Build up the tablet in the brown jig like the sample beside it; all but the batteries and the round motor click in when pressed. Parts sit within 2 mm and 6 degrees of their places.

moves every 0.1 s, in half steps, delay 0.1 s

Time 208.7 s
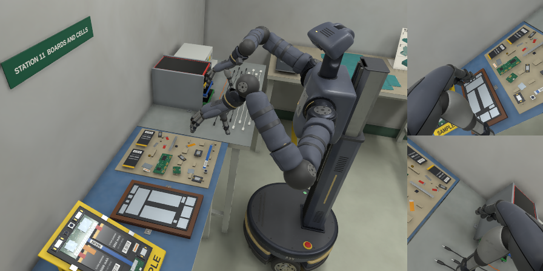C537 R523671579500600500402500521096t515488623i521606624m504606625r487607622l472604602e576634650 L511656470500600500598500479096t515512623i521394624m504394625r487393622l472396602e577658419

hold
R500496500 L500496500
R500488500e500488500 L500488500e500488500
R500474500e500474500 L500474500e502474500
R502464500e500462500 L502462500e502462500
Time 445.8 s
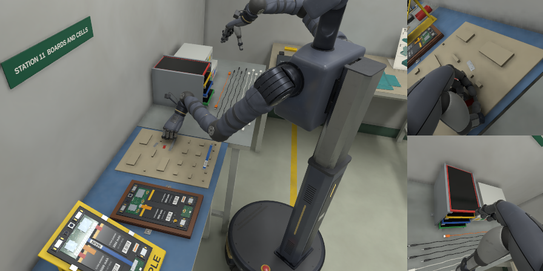C537 R535629603500600500432500574096t515488623i521606624m504606625r487607622l472604602e618592630 L463736556488599506549501587005t517469607i518442608m506456574r490460566l479461560e522685506

Lt501498499i501503498m500500499r500500499l500500499
Lt500498498m500500497r500500497l500500497
Lt500497498i501504498
Lm500500497r500500497l501499497
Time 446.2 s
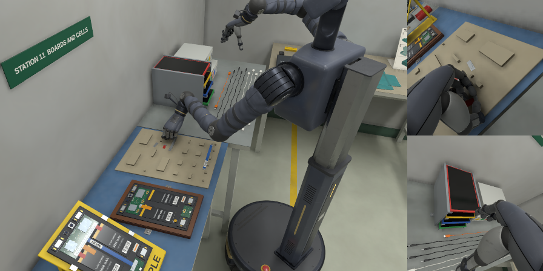C537 R535629603500600500432500574096t515488623i521606624m504606625r487607622l472604602e618592630 L463736556488599506549501587004t518468606i519441608m507456573r490460565l478461558e522685506

Lm500500497r500500497l501499498
hold
Lm500500497r500499498l500500498
hold
L498496498
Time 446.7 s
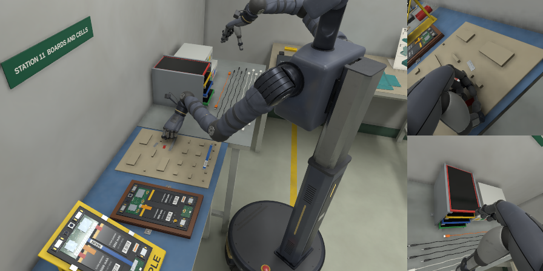C537 R535629603500600500432500574096t515488623i521606624m504606625r487607622l472604602e618592630 L463736556487599506549501587004t518468607i519441608m507456568r490460561l479460555e522685506

L498488498r499499499
L498478500
L499470496
L496458474500498502500
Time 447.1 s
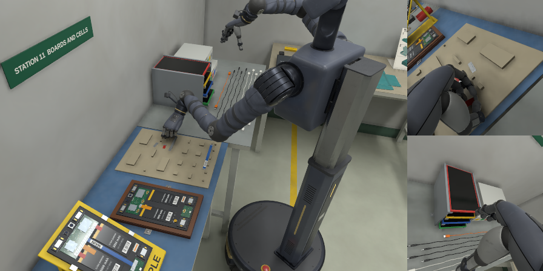C537 R534629603500600500432500573096t515488623i521606624m504606625r487607622l472604602e618592630 L462733556488599506549501587004t518468606i519441609m507456567r490458560l479460554e521685506

L494454446500496500500
L490468418500494500500
L487490398500494500500
L487500390500492500500e498514408
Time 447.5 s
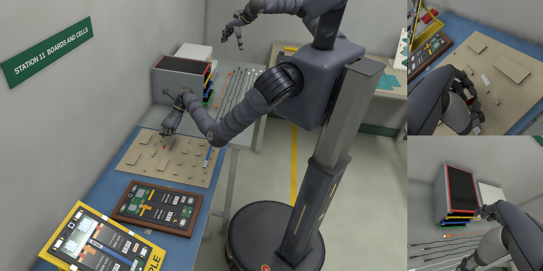C537 R535629603500600500432500573096t515488623i521606624m504606625r487607622l472604602e618592630 L461725546487599506547501588004t518468606i519441609m507456567r490458560l479460554e520687497

L487500390500492498500
L485500391500492498500
L485500391498492500500
L485500391498492500500
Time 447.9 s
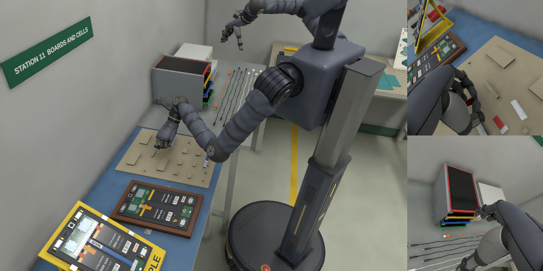C537 R535629603500600500432500573096t515488623i521606624m504606625r487607622l472604602e618592630 L458725522487599505542500591004t518468606i519441609m507456567r490458560l479460554e520689477

L487500390500494500500
L487500390500494500500e512488417
L485500391498492500500e511484422
L485500391498492500500e514482427
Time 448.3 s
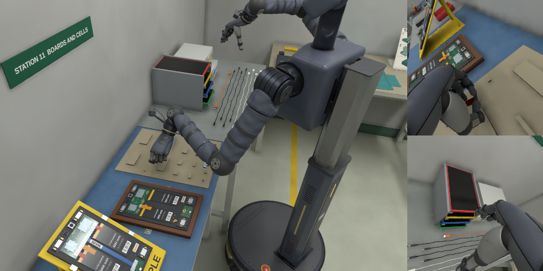C537 R535629603500600500432500573096t515488623i521606624m504606625r487607622l472604602e618592630 L455725498487599504537501593004t518468606i519441609m507456567r490458560l479460554e523688459

L487500390500492500500e519480430
L485500391500492500500e520478434
L485500391500492500500
L487500390500492500500
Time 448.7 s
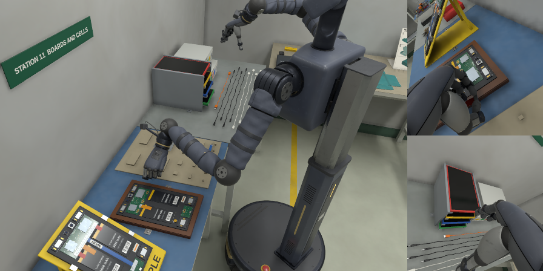C537 R535629603500600500432500573096t515488623i521606624m504606625r487607622l472604602e618592630 L451725474487599504531501595004t518468606i519441609m507456567r490458560l479460554e527684444

L487500390498492500500
L486500392498492500500
L486502394500494500500e515476458
L491514414500494500500e513480468
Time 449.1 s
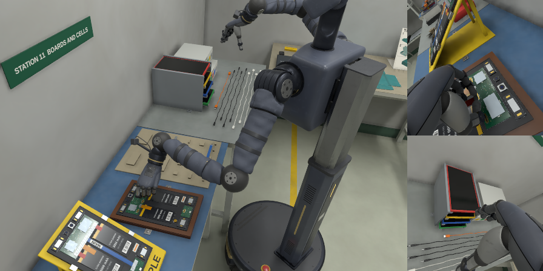C537 R535629603500600500432500573096t515488623i521606624m504606625r487607622l472604602e618592630 L448725450487599503526501597004t518468606i519441609m507456567r490458560l479460554e532679433

L494524438
L497518468
hold
L500500500
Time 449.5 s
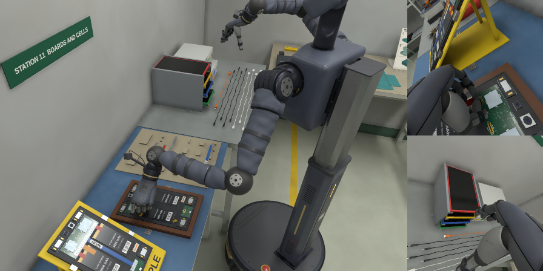C537 R534629603500600500432500574096t515488623i521606624m504606625r487607622l472604602e618591630 L447729436487599503523501597004t518468606i519441609m507456567r490458559l479460554e534676428

hold
L500500502
L497506505t499498499i501506497m500499499r500500499
L495510505
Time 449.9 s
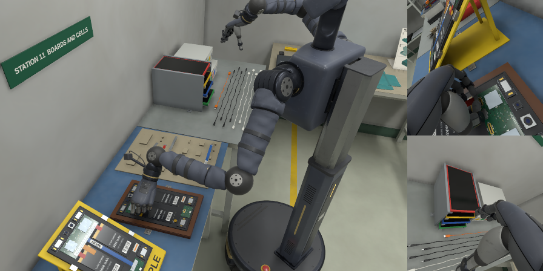C537 R535629603500600500432500574096t515488623i521606624m504606625r487607622l472604602e618591630 L447729436486599502523501597004t518468606i519441609m507456567r490458559l479460554e534677428

L497512505
L500510502
L500506500
hold
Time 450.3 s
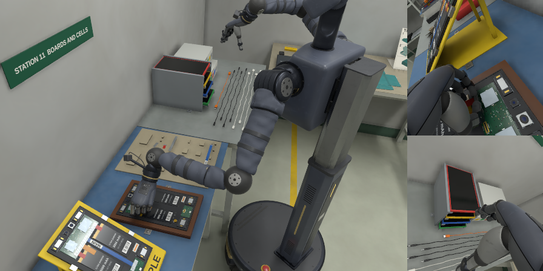C537 R534629603500600500432500574096t515488623i521606624m504606625r487607622l472604602e618591630 L446731437487599502523501597004t518468607i519442609m507455566r490459559l479460554e533677430

Lt499499499i500505497
Lm500501501
Lt500499499i501504498r500500501
Li501501500m500499500r500500501
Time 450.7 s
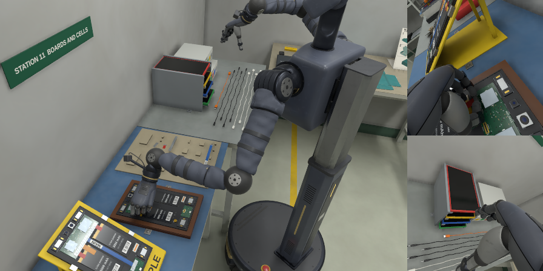C537 R534629603500600500432500573096t515488623i521606624m504606625r487607622l472604602e618591630 L446732437486599502523501597004t517468607i518442608m507456567r490459559l479460554e533677430

Lt500501500i500499500m500499499r500500499
Lt500502500i500498500r500500499
Lt500504501i500496500
Lt500505500i499493500m500501502r500500502l500500502
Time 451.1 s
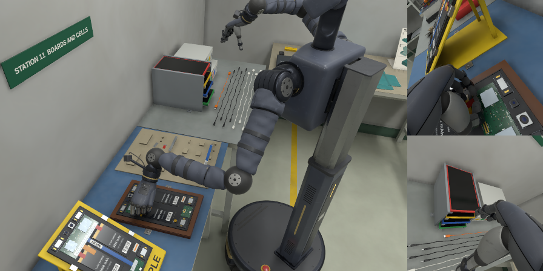C537 R535629603500600500432500574096t515488623i521606624m504606625r487607622l472604602e618591630 L446731437486599502523501597006t517469607i519440609m507455566r490459559l479460554e533677430

Lt500502499i499495499m500501505r500500503l500500503
Lt500500499m500500506r500500504l500500503
Lm500500505l500500502
Lm500500503r500500502l500500502
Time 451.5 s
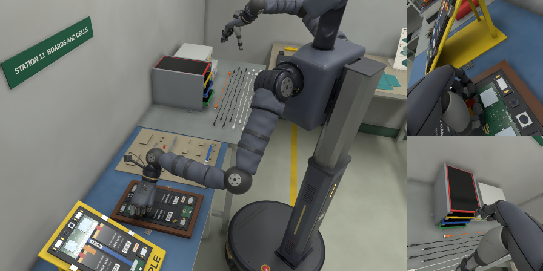C537 R535629603500600500432500574096t515488623i521606624m504606625r487607622l472604602e618591630 L446732437486599502523501597011t518472606i518435608m507456571r490459563l478460556e533677430

Lr500500502
Lm500500501
Ll501500501
L502498500t499504500i499496500r500501501
L500488502502500498500t499513502i498488500
L501480504503500495500t497518509i497480511r500501501l500501501
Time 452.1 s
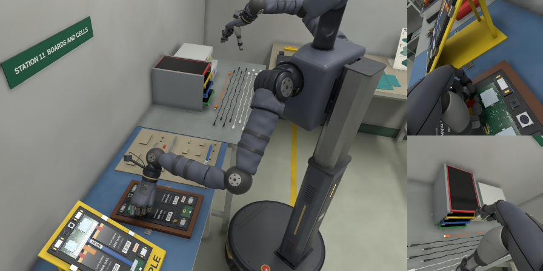C537 R535629603500600500432500574096t515488623i521606624m504606625r487607622l472604602e618591630 L446731437487599502523501597014t517474606i517432608m507456574r490459565l479460559e533677430

L499484506505500495500t497516512i498486511
L502492508505500493500t498509509i499491509
L502490508505500493500
L502488510505502493500t500502502
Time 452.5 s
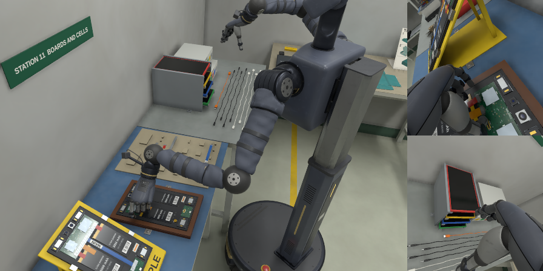C537 R535629603500600500432500574096t515488623i521606624m504606625r487607622l472604602e618591630 L446728438491599505523497597042t514492618i515414620m507456574r490460566l478461560e532677430

L503486514505502493500t501501501
L505486515505500493500
L505488515505500495500
L504494516505500495500
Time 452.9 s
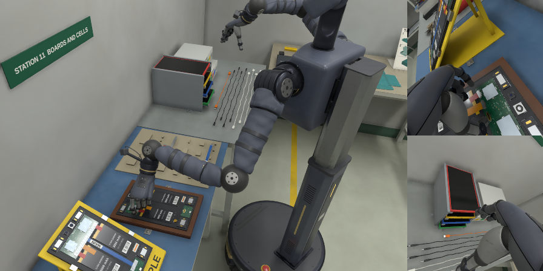C537 R535629603500600500432500574096t515488623i521606624m504606625r487607622l472604602e618591630 L447725441496600509524492597043t515493619i515414620m507456574r490460566l478461560e530676430

L504498516506500492500
L504500516505500493500
L503500514505500493500
L505500513505500493500
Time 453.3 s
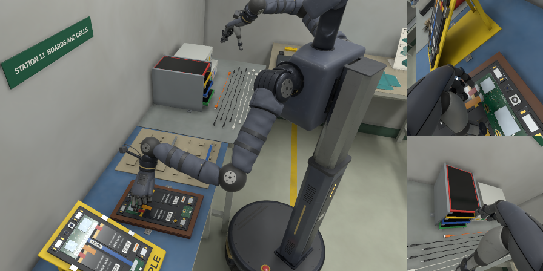C537 R534629603500600500432500574096t515488623i521606624m504606625r487607622l472604602e618591630 L448725445501599513523488596043t515493619i515414620m507456574r490460566l478461560e529677431

L504504507
L500510502
L500516500e500500498
L500522500
